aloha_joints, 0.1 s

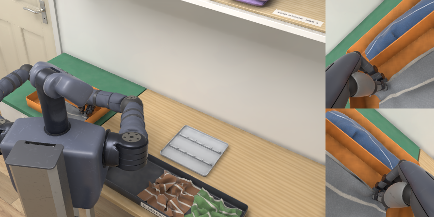R joints 77 -6 -94 66 41 -81 100, 612 111 32, 4 9 -99, 94 -34 1, 0, tips 15 39 125, 21 50 126, 3 49 125, -13 47 122, -28 49 109. L joints 71 40 -73 55 89 -49 -22, 713 302 33, 1 -1 -100, -87 49 -2, 0, tips 16 -40 126, 22 -53 126, 9 -51 127, -12 -47 121, -28 -49 109. Torso joints 622. Camera -744 -371 1183, 78 5 -62, 10 -99 5
[1.231, 0.696, -1.277, 0.959, 1.548, -0.851, -0.377, 0.00, 0.016, -0.040, 0.126, 0.022, -0.053, 0.126, 0.009, -0.051, 0.127, -0.012, -0.047, 0.121, -0.028, -0.049, 0.109, 1.344, -0.096, -1.635, 1.145, 0.712, -1.405, 1.741, 0.00, 0.015, 0.039, 0.125, 0.021, 0.050, 0.126, 0.003, 0.049, 0.125, -0.013, 0.047, 0.122, -0.028, 0.049, 0.109, 0.622]

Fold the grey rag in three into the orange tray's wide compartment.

[1.234, 0.653, -1.274, 0.893, 1.554, -0.857, -0.405, 0.00, 0.019, -0.080, 0.107, 0.019, -0.031, 0.117, 0.005, -0.038, 0.120, -0.012, -0.047, 0.121, -0.028, -0.049, 0.109, 1.335, -0.092, -1.631, 1.118, 0.715, -1.380, 1.720, 0.00, 0.019, 0.075, 0.107, 0.019, 0.030, 0.116, 0.005, 0.039, 0.120, -0.013, 0.047, 0.122, -0.028, 0.049, 0.109, 0.622]
